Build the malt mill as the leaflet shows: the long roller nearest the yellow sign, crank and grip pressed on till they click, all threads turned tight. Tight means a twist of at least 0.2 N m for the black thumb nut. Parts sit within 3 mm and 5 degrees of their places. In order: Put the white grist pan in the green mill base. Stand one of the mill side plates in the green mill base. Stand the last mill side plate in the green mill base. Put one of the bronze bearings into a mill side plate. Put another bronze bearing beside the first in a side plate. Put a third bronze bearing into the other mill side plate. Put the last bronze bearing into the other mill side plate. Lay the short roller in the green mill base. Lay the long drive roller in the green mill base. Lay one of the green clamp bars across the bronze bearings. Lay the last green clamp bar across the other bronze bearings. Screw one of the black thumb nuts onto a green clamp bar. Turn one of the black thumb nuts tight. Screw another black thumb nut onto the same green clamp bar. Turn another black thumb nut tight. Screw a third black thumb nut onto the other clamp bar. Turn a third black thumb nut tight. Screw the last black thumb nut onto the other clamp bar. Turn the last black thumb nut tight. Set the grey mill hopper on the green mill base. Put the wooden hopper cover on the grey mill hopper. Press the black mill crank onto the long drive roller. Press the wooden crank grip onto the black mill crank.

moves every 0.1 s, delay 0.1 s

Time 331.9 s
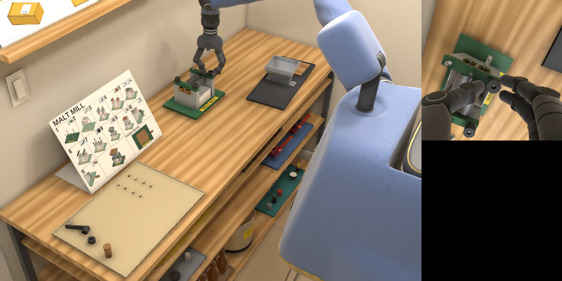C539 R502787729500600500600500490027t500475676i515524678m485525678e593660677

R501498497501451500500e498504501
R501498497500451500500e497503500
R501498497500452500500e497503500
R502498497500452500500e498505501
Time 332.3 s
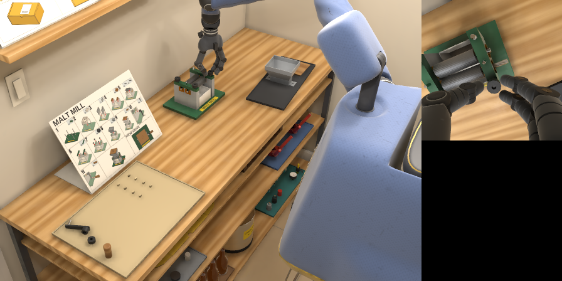C539 R502787729500600500580501560027t500475676i515524678m485525678e593660677

R501497498500461500500
R501498498500480500500
R500498498
hold
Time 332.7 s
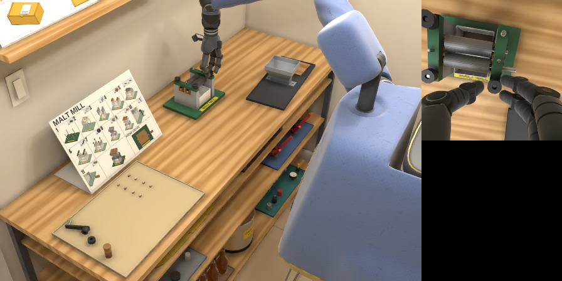C539 R502787728500600499546501589027t500475676i515524678m485525678e593659676

hold
Rt500504500i500495500m500496500e499509503
hold
R501499499t500504500i500495500m500496500e499510503
Rt500504500i500501500m500496500
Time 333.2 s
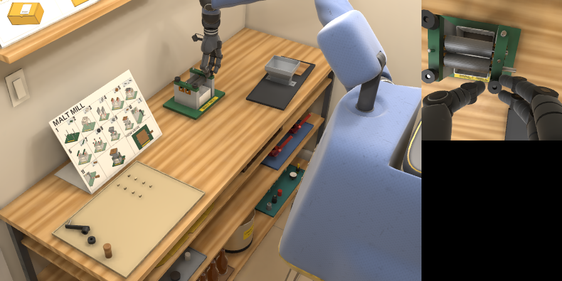C539 R502787728499600499546501589021t500478676i515521678m485522678e594660677

Rt500504500i500501500m500496500
Rm500496500
Rt500503499i500496499m500498499
Rt500506497i500492498m500495498
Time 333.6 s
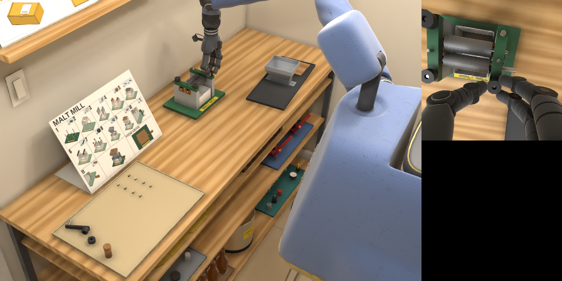C539 R502787728499600499546501589016t500481677i515522678m485519678e594661677

Rt500510495i500489496m500492496
Rt500508496i500492497m500494497
R500498499500509500500t500508497i500492498m500495498e499511503
R499497499500528500500i500493498m500495499
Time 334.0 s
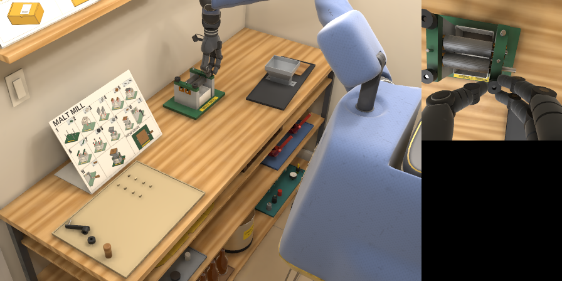C539 R502788728500600499548501588013t500482675i515519677m485517677e594661677

R499497499500543500500
R499498500500549500500t500509497i500492498m500494498
R500497500500551500500t500510496i500491497m500493497
R500498500500550500500t500512495i500490497m500492497
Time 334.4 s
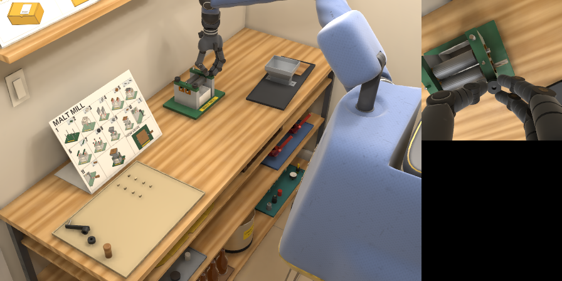C539 R502788729499600500591501542013t500482676i515518678m485517677e596667680

R500498500500551500500
R501497500499551500500
R501497500499550500500e496511502
R501498500500547500500e494505500
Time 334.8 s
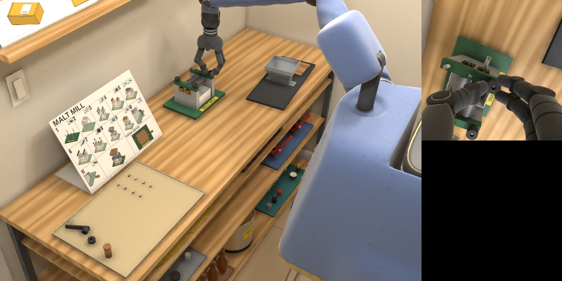C539 R502788729499600499594500467012t500482676i515518678m485516677e598674682

R501497499500544500500
R502497499500544500500
R502498500499546500500
R503497499499548500500e497510502
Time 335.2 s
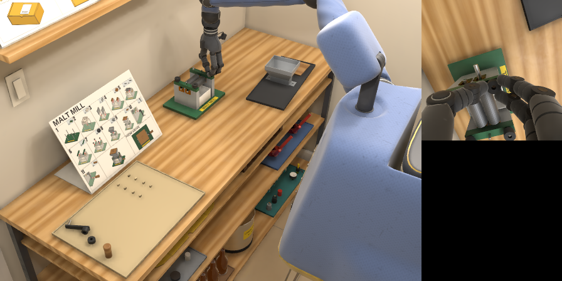C539 R502788730499600500552500415012t500482676i515518678m485516677e599676682

R503497499500549499500
R503497498500548499500
R503497498500548500500
R503497498499549500500
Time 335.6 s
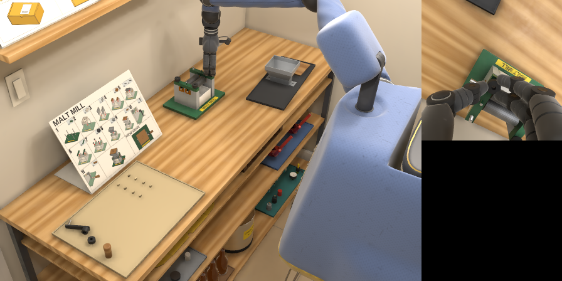C539 R502788730500600500482500402012t500482676i515518678m485516677e600680683

R503497497499549500500e498509501
R502497497500548500500
R502497496500548500500
R502497496499548500500
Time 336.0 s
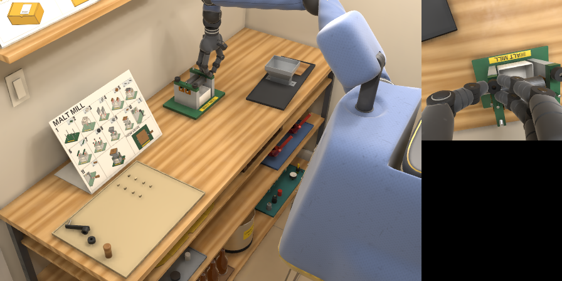C539 R503788730499600500421499439012t500482676i515518678m485516677e601684684

R502497496499548500500e496508501
R501497496500547500500e496507501
R501497496500546500500e496508501
R500497496499546500500e495505500
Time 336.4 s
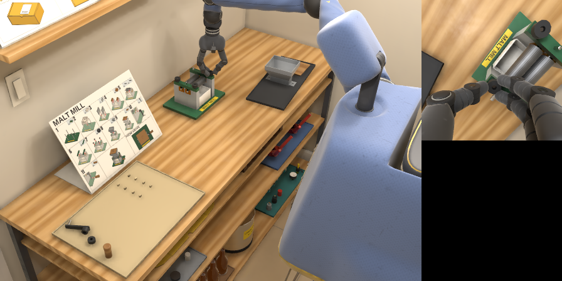C539 R504788730499600500400499507012t500483676i515518678m485517677e603687685

R500497496499546500500e493504500
R499497496500546500500e494503500
R499497496500546500500e494503500
R499497497500546500500e495500499
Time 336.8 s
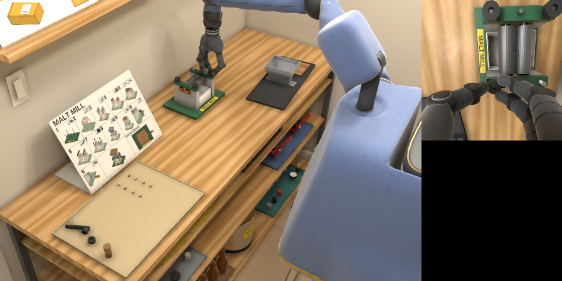C539 R503788729499600500428500569012t500483676i515519678m485517677e603688685

R499497497500546500500
R499497497500541500500e494504500
R500497498499523500500t500511496i500489496
R500497498500507500500
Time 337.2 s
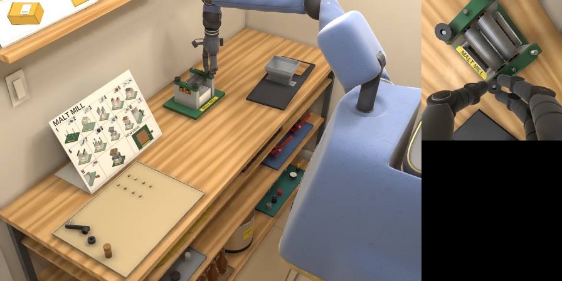C539 R503788728499600500482500598012t500483676i515519678m485517677e603688685

Rt500509497i500491497m500495499
Rt500508497i500492497
Rt500505498i500495498m500497499
Rt500501499i500499499m500499499e495498499
Rt500499500i500501500m500501500
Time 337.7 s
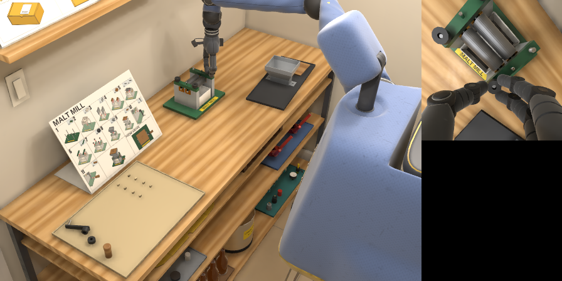C539 R503788728499600500484500599013t500483676i515519678m485517678e602688685

Rt500498500i500502500m500502500
Rt500497500i500503500m500503500
R500497499t500495500i500504500m500505500
Rm500505500
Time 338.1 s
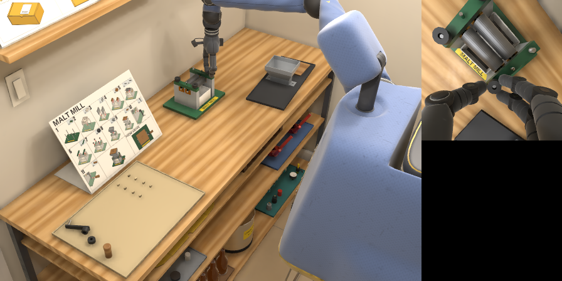C539 R503787728499600500484500599019t500479676i515522678m485520678e602687685

Rt500497500
R501498498500494500500t500498500m500501500
R502498499500476500500e495497499
R502498499500459500500
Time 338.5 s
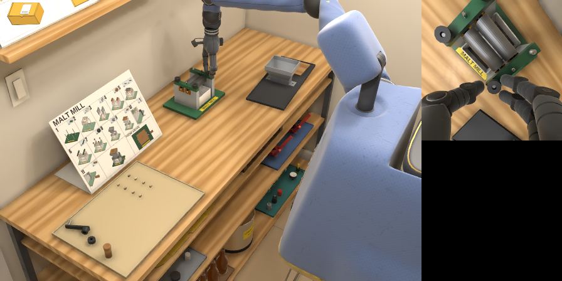C539 R503787728499600500476500597026t500475676i515524678m485524678e602687685

R502498499501453500500e495495499
R501498500501452500500
R501498500500451500500e495495498
R501498500500451500500
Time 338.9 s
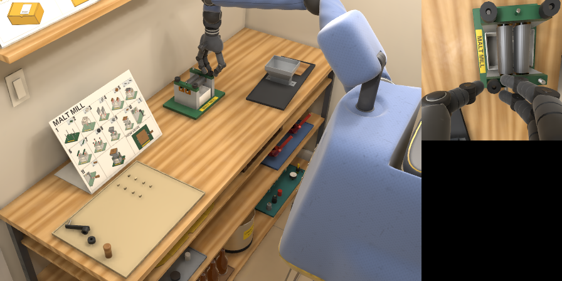C539 R503787729499600500418500558027t500475676i515525678m485524678e602684684

R501498500500452500500e494492497
R501498500500452500500
R500497500501452500500
R500498500501452501500e494493498
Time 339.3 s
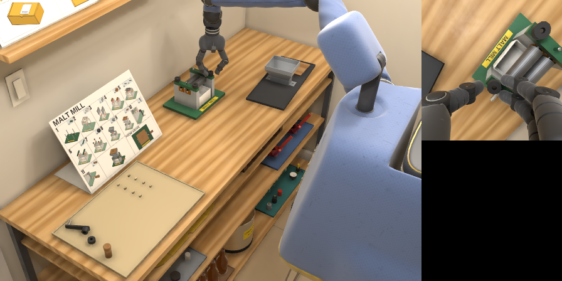C539 R503787730500600499401500488027t500475676i515525678m485524678e601680683

R500498499501451500500
R499497499501451500500
R499498499500452500500
R499499500500452500500e490491496
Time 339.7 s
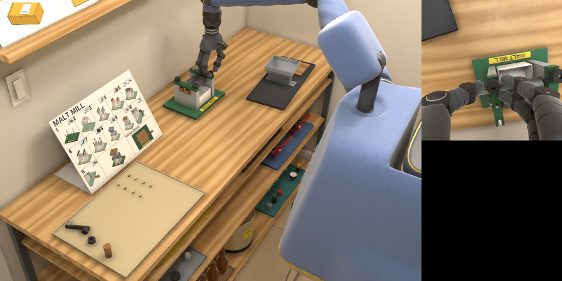C539 R503787730500600499434499424027t500475676i515525678m485524678e599676682

R498498499501452500500
R498497498501451500500
R500498498501450500500
R499498499501449501500e491490496
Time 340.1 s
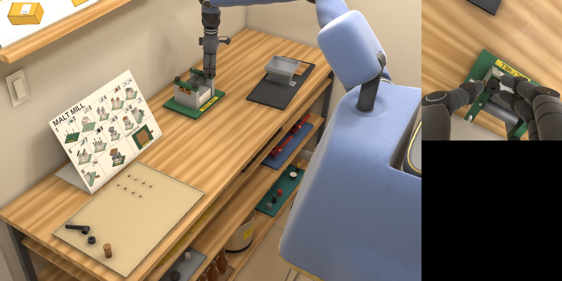C539 R502787730500600499502499400027t500475676i515525678m485524678e597671681

R499498498500450500500
R499497497500450500500
R499498497501449501500
R500498497501449501500e491488494
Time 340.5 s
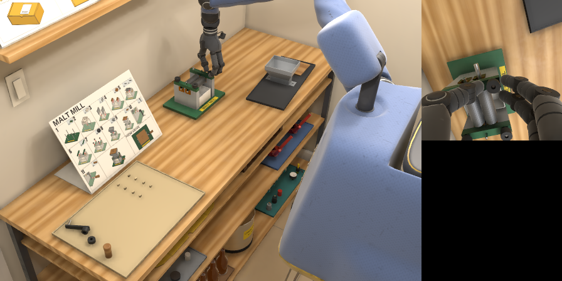C539 R502787730500600499571499430027t500475676i515525678m485524678e594665679

R500497497501451500500
R500497497501452500500e492496497
R501498497500452500500e497502500
R501499497500452500500e498505501
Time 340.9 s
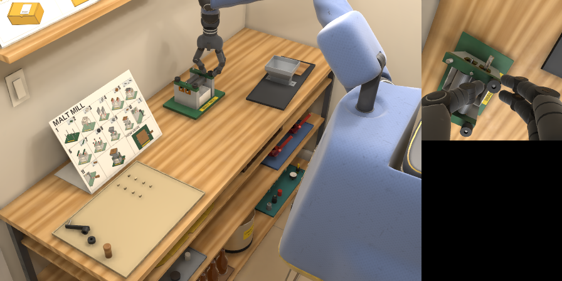C539 R502787729500600500600500497027t500475676i515525678m485524678e592660676

R501498497500452500500e498505501
R501498497501452500500e498505501
R501498497501452500500e498504501
R502498497500452500500e498504501
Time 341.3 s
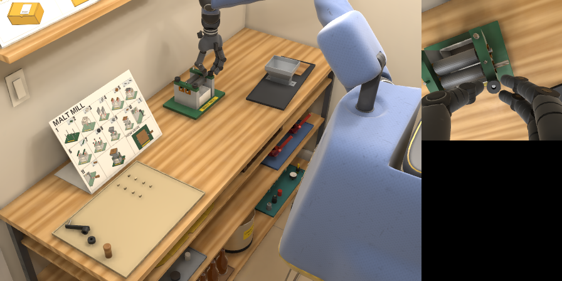C539 R502787729500600500577500564027t500475676i515525678m485524678e593660677

R502498498500466500500
R501499499500486500500
hold
hold
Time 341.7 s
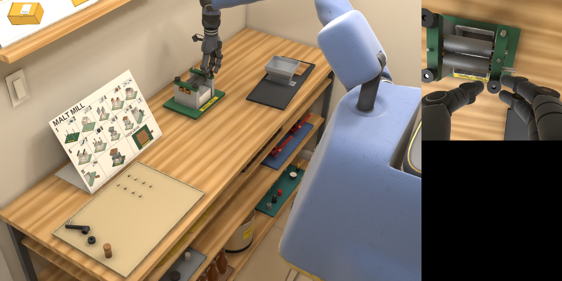C539 R502787728500600500545500589027t500475676i515525678m485524678e593659676

Rt500501500i500498499
Rt500504500i500494499m500496500e499510503
Ri500495500
Rt500504500i500496500m500496500
Rt500504500i500501500m500496500
